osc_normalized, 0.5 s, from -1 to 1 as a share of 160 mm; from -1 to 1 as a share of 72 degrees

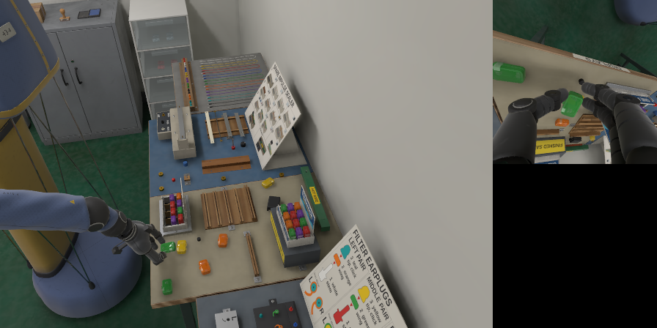R 642 -424 61, 26 35 -90, -52 84 17, 23, tips 0 -23 177, 15 21 177, -15 24 178. Base. Camera 1050 -1228 1188, -10 74 -67, 99 10 -3

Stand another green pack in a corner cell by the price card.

[-0.057, 0.232, 0.123, 0.324, 0.082, -0.525, 0.90, 0.000, 0.000, 0.000, 0.000, 0.000, 0.000, 0.000, 0.008, 0.005, 0.000, 0.000, 0.000]
